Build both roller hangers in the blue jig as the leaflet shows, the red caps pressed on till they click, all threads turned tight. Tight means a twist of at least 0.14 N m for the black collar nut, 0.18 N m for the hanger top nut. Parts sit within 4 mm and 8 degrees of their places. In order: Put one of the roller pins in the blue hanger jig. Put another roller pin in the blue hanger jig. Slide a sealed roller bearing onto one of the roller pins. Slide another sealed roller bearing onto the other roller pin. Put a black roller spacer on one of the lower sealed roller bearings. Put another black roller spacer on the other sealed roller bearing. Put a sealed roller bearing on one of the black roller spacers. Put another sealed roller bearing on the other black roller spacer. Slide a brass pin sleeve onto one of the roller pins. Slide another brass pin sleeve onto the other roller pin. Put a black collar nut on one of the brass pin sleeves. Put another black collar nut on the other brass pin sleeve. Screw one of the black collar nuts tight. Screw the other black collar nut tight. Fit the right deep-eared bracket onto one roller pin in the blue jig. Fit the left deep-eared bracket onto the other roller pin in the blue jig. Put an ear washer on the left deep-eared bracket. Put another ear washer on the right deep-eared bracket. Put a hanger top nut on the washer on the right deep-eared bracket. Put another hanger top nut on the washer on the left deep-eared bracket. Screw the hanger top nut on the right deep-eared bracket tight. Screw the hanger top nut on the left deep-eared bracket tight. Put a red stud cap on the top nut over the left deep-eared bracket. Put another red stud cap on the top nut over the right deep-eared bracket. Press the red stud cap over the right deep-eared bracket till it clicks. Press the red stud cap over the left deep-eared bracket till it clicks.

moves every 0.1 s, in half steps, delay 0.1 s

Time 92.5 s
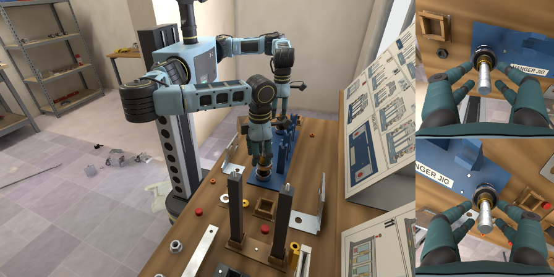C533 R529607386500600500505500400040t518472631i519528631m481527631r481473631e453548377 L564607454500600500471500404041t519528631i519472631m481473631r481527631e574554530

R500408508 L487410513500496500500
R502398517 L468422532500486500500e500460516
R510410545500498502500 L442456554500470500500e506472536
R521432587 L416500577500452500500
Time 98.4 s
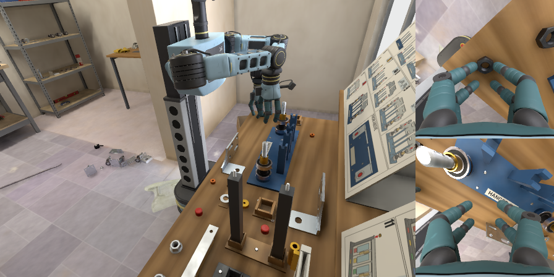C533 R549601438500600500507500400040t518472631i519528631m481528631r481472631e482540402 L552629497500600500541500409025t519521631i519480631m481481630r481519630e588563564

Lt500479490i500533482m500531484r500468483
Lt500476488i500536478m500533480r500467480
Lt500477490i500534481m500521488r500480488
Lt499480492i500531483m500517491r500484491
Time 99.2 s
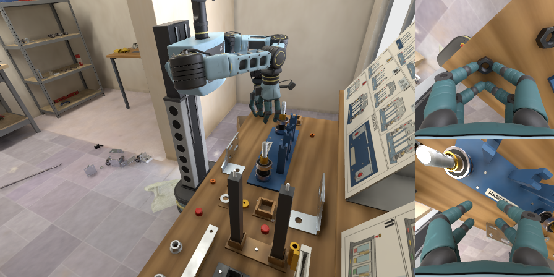C533 R549601438500600500507500400040t518472631i519528631m481528631r481472631e482540402 L552629497500600500541500409021t518519630i519482630m481495626r481505626e588563564

R458510556 L501454504t500486495i500523490m500509495r500491495
R460516575 L513424507500496500500t500487496i500521492m500507497r500493497
R468524593 L530400513500490500500t500488496i500519492m500505497r500495497
R490532606 L558384524502482500500t500489497i500518493m500504498r500496498
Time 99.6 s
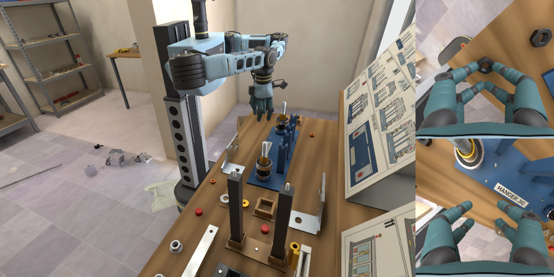C533 R543602447500600500507500400040t518472631i519528631m481528631r481472631e481540402 L553623498500600500541500409021t518519630i519482631m481494627r481506627e589560565

R511536611e594490538 L583378532502474500500t500490497i500517493m500504498r500497498
R530540612e607490551 L602376538500466500500i500517494m500503499r500497499
R543540608 L611378542500460500500t500490497i500516494r500497499
R554540603 L615380543500458498500
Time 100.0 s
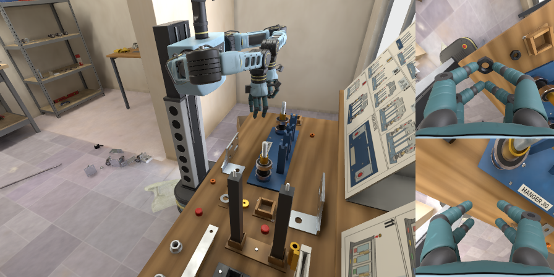C533 R543607461500600500507500400040t518472631i519528631m481528631r481472631e495539407 L562606501500600500551500414022t518520630i519482631m481494627r481506627e589552574

R566538595 L615382543502458499500t500491497m500502499r500498499
R581534576 L609388542502464499500i499515494
R592530554 L600396538500470500500
R592526529 L581416531500478500500e491466514
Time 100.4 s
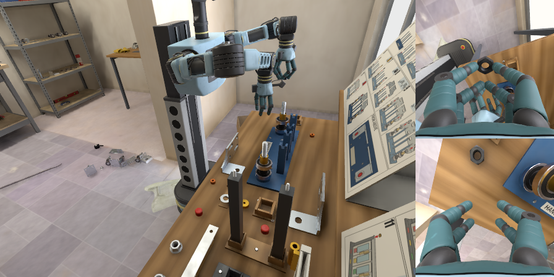C533 R553613478499600500507500400040t518472631i519528631m481528631r481472631e512540419 L581587507500600500569500427022t518520630i519482631m481493627r481507627e588545583

R581524513 L560438524500484498500e492468508
R561522502 L534462514e493474504
R542522497
R523516497 L504492501
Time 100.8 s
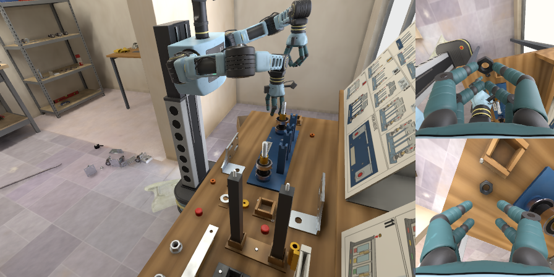C533 R568618483499600500507500400040t518472631i519528631m481528631r481472631e520544426 L595574512500600500577500437022t518520630i519482631m481493627r481507627e586540585

hold
hold
hold
hold
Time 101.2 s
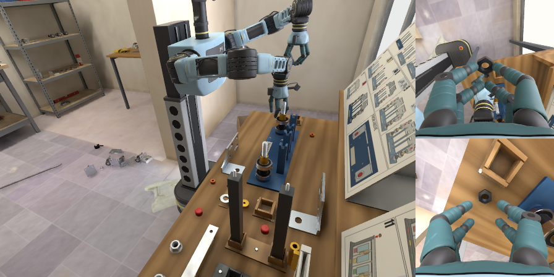C533 R571621482500600500508500400040t518472631i519528631m481528631r481472631e522546428 L596573512500600500578500437022t518520630i519482631m481493627r481507627e586539585

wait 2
R499498498
R499498496 L496498499t500491498i499515494
Li499515494
Li499515494
L496500499i499515494m500501499r500499499
Lt500492498i499513495
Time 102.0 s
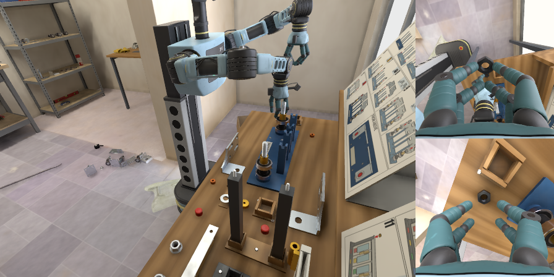C533 R571620482500600500507500400040t518472631i519528631m481528631r481472631e521546427 L596573512500600500578500437022t518520631i519482631m481493627r481507627e586539585

Lt500493498i498512496m500499500r500501500
R498502500 Li498512496
R498512501498498500500 L498498500i498512496
R498524501 Lt500492497i498513495m500501500r500499500
R500534502 Li498514495r500498500
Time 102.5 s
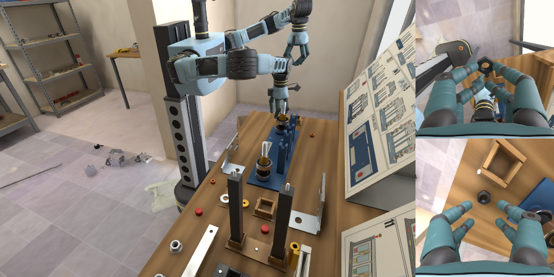C533 R571622482500600500508500400040t518472631i519528631m481528631r481472631e522546427 L596573512500600500578500437022t518520631i519482631m481492627r481508627e586539585

R500540502500498498500 Li498514495m500502500
R498536501 Lt500491497i498515494m500503499r500497499
R498528500 Li498515494
R498516500 Li498515495
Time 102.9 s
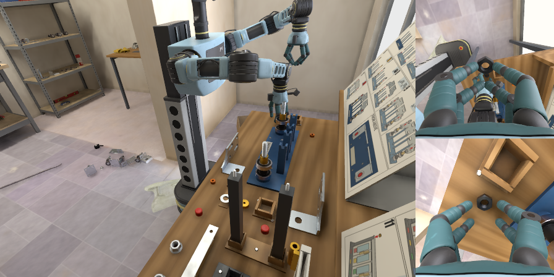C533 R572628482500600500509500400040t518472631i519528631m481528631r481472631e523549428 L596573512500600500578500437022t518520630i519482631m481493627r481507627e586539585

R496508499500500500500 Li498515495r500498499
Li498515495m500502499
Li498515494
Lt500492498i498514495
Li498514495m500501500r500499500
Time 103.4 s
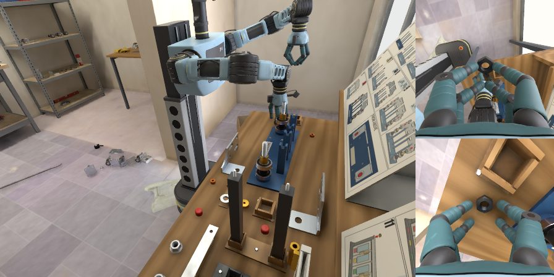C533 R572629482500600500509500400040t518472631i519528631m481528631r481472631e523550428 L596573512500600500578500437022t518520630i519482631m481493627r481507627e586539585

Rt500511500i500494500m500490500r500510500 Li498514495
Li498514495
Rt500505500i500494500m500495500r500505500 Li498513495r500499499
Rt500503500i500494500m500496500r500504500 Lt500493498i498512496m500500499r500500499
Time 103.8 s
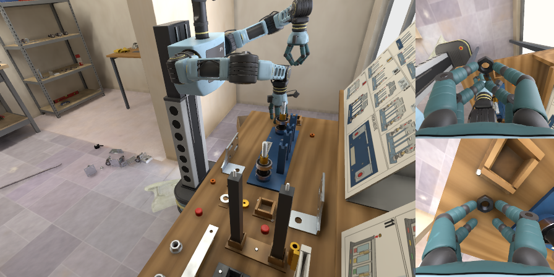C533 R572629482500600500509500400029t518479631i519525631m481522631r481478631e523550428 L596573512500600500578500437022t518520631i519482631m481493628r481507628e586539585

Ri500498500m500499500 Li498512496m500499500r500501500
Rt500507498i500490497m500490497r500510497 Li497512496
Rt500512495i500482493m500483493r500517493 Lt500492498i497514495m500501500r500499500
Rt500512495i500481493r500516493 Lt500491497i497515494m500503499r500497499
R498488500t500509497i500486495m500493497r500507497 Li497515495
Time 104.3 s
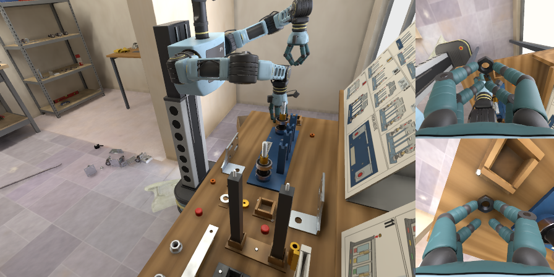C533 R572629482500600500509500400023t518482631i519521631m481515630r481485630e523550428 L596573512500600500578500437022t518520631i519482631m481492627r481508627e586539585

R498468500t500506498i500488496m500501501r500499501 Li497514494m500502499r500498499
R498438500500494500500t500505499i500490497m500503502r500497502 Lt500492498i497514495
R499406498500482500500t500504499i500492498m500504502r500496502 Li497514495
R498380491500458500500t500504499i500493498m500505502r500496502 Li497514495m500501500r500499500
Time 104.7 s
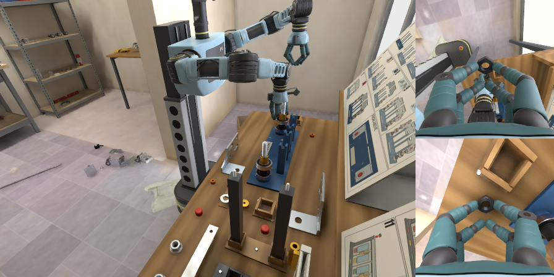C533 R572625482500600500509500400022t518483631i519521631m481508627r481492627e522548428 L596573512500600500578500437022t518520631i519482631m481493627r481507627e586539585

R497358479500432500500t500503499i500495498m500505501r500495501e475444484 Li497513495
R495352458500408500500m500504501r500496501e465444475 Li497513495
R494354435500388502500i500496499m500503501r500496501 Li497512496m500500499r500500499
R493372406500378502500t500505499i500492498m500499500r500501500 Lt500493498i497512496
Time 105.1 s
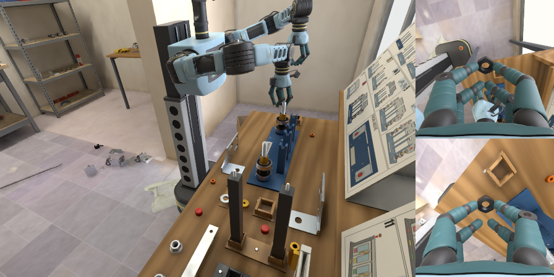C533 R572604479501600500540499408023t518482631i519522631m481513629r481488629e518540425 L596573512500600500578500437022t518520631i519482631m481493628r481507628e586539585

R491396379500374502500t500507498i500489497m500495498r500505498 Li497512496m500499500r500501500
R490422364500382502500i500488497m500494498r500506498 Lt501492498i497513495m500501500r500499500
R489442360500396502500t500508498 Lt501490497i497515494m500503499r500497499
R490458376500418502500t500507498i500490497m500499500r500501500 Li497516494m500504499r500496499
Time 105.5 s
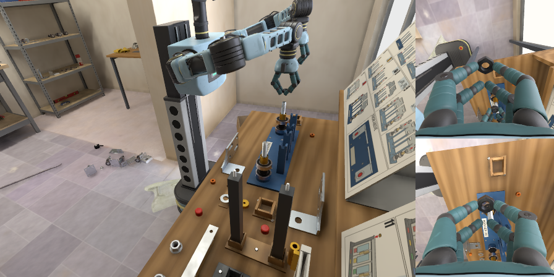C533 R571587465501600500585500447022t518483631i519521631m481511628r481489629e509536417 L596573512500600500578500437022t518520631i519482631m481492627r481508627e586539585

R492468402500444500500t500505499i500492498m500502501r500498501 Li497515494m500503499r500497499
R494480435498466500500t500504499i500494499m500504502r500496502 Lt500491497i497514494m500502499r500498499
R496488464t500503499i500495499m500505502r500495502 Lt499492498i497513495m500501500r500499500
Ri500496499m500505502r500495502 Li497513495m500500499r500500499
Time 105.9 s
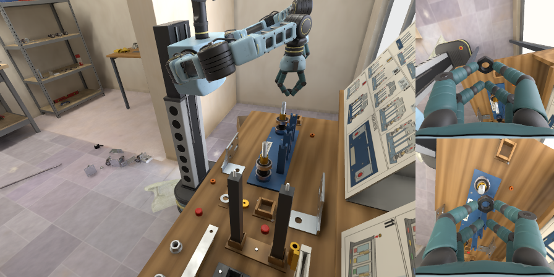C533 R569580446500600501599500488022t518483631i519521631m481510628r481491628e501538411 L596573512500600500578500437022t519520631i519482631m481493627r481507627e586539585

R497498495t500502499i500496499m500504501r500496501 Li497512496m500499500r500501500
Ri500497499m500503501 Lt500492498i497512496
Rr500498500 Li497513496m500501500r500499500
Ri500494499m500500499r500500499 Lt500491498i497514495m500502500
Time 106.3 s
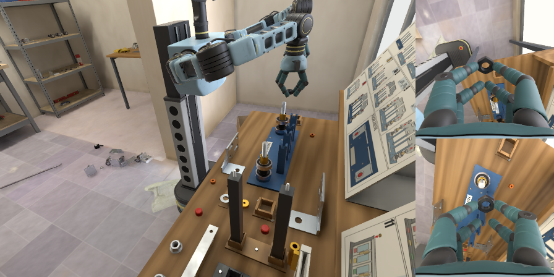C533 R569579443500600500600500493023t518482631i519522631m481515630r481486630e501538411 L596573512500600500578500437022t519520631i519482631m481492627r481508627e586539585

Rt500504499i500492498m500497499r500503499 Li497514495
Rt500505498i500490497m500495498r500505498 Lt500492498i497513495m500501500
R498500501t500507498i500489496m500494498r500506498 Lt500493498i497512496m500499500r500501500
Rt500506498i500490497m500496499r500504499 Lt500494498i497510497m500497501r500502501
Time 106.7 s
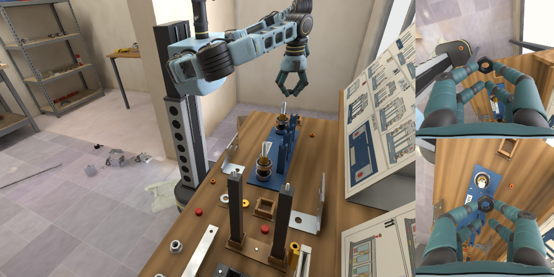C533 R569579443500600500600500493023t518482631i519522631m481513629r481487629e501538411 L596573512500600500578500437022t519520631i519482631m481493628r481507627e586539585

Rm500499500r500502500 Lt500495498i497508497m500496501r500503501
Rt500505499i500492498r500499501 Li497508497r500503501
Ri500493498m500502501r500498501 Li497509497
Rt500504499i500494498m500503501r500497501 Lt500492498i497513496m500503499r500497499
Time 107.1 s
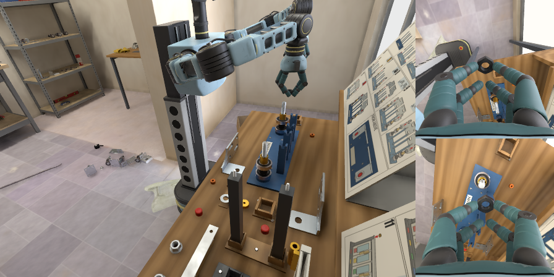C533 R569580443500600500600500493022t518483631i519521631m481510629r481490629e501538411 L596573512500600500578500437023t519520631i519482631m481490628r481510628e586539585

Rt500503499i500496499m500504501r500496501 Lt500490497i497517494m500507497r500493497 B500499500
Ri500496499m500504501r500496501 Lt500489497i497517493m500508497r500493497 B500494500
Rt500502500i500497499m500504501 Li497517494r500495498 B500484500
Rt500503499i500495499m500501500r500499500 Lt500490497i497516494m500503499r500497499 B500473500
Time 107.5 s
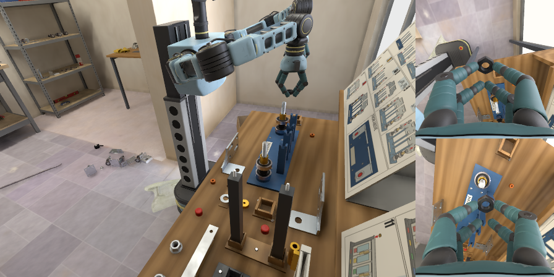C533 R569580443500600500600500493023t518482631i519522631m481514630r481487630e500538410 L596573512500600500578500437022t519520631i519482631m481493627r481507627e585539584

R494500492t500504499i500493498m500498500r500502500 Lt500491498i497514495m500501500r500499500 B500462500
Lt500492498i497513495m500500501 B500453499
Ri500492498r500502499 Li497512496m500499501r500501501 B500446499
Ri500494499 Lt500493498i497511497m500498501r500502501 B500442500
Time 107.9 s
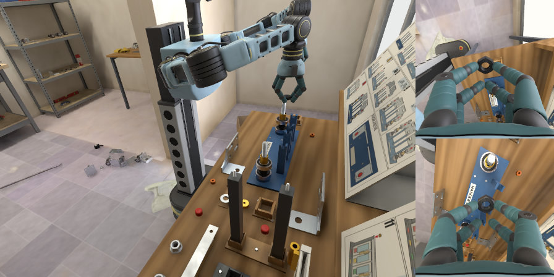C533 R562580428500600500600500492023t518482631i519522631m481514630r481487630e493538396 L588573497500600500578500437022t519520631i519482631m481493628r481507627e578539570

Rt500503499i500495499m500501500r500499500 Lt500494498i497509497m500497500r500503501 B500439500
Ri500496499m500503500r500497501 Lt500495499i497508498m500496501r500504501 B500437500
Rt500502499i500496499 Lt500496499i498507498m500496501 B500438499
Rr500497501 Lt500495499i497508498m500499501r500502501 B500442499
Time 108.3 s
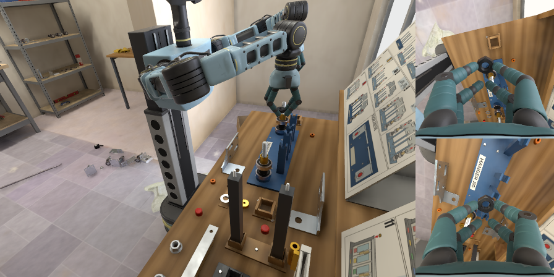C533 R549580405500600500600500492023t518482631i519522631m481514630r481487630e481538372 L576573474500600500578500437023t519520631i519482631m481490628r481510628e566539546

Rt500503499i500494498m500499500r500501500 Lt500494499i497510497m500501500r500499500 B500448499
Rt500506499i500490498m500495499r500504499 Lt500493498i497511496m500502499r500498499 B500455500
Rt500507498i500488497m500493498r500507498 Li497510496 B500464500
Ri500489497 Lt500495498i497509497m500499500r500501500 B500474500
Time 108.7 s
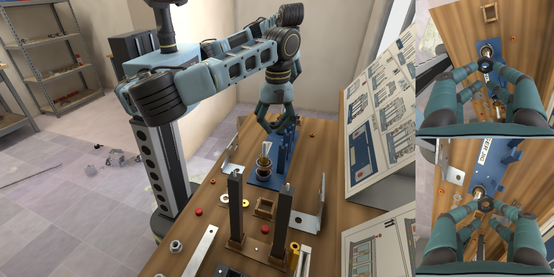C533 R538580383500600500600500492023t518482631i519522631m481514630r481486630e470538351 L565573452501600501578500437023t519520631i519482631m481489629r481510629e556539525

Rt500505498i500492497m500499499r500501499 Li497508498 B500485500
Rt500503499i500495498m500504501r500497501 Li497509497m500499500
Ri500496499m500505502r500495502 Lt500493498i497512496m500502499r500498499
Rt500502500m500505502r500495502 Lt500492498i497514495m500505499r500495499
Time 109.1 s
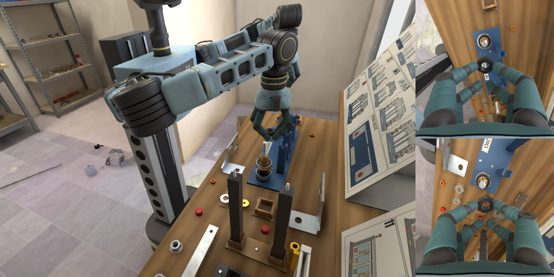C533 R535580376500600500600500492023t518483631i519522631m481511628r481490629e467538345 L562573445501600501578500437023t519520631i519481631m481489629r481511629e552539519

Rr500497501 Lt500491497i497515494m500505498r500495498
L495498497500500500500i497514495
Ri500496499r500499500 Lt500492498i497512496m500501500r500499500
Ri500497499m500501500r500498500 Lt500493498i497512496m500499500r500501500
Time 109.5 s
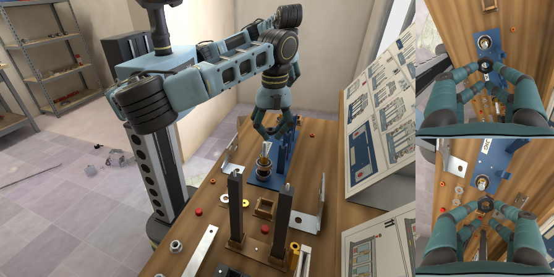C533 R535580377500600500600500492024t518482632i519522631m481515630r481486630e467538345 L562573446500600500578500437022t519520631i519482631m481493627r481507627e552539519

Rt500502499m500502500 Li497511496m500498501r500501501
Lt500494499i497510497r500502501
Rm500501500 Li497510497
Rt500504498i500493498m500497499r500503499 Li497510496
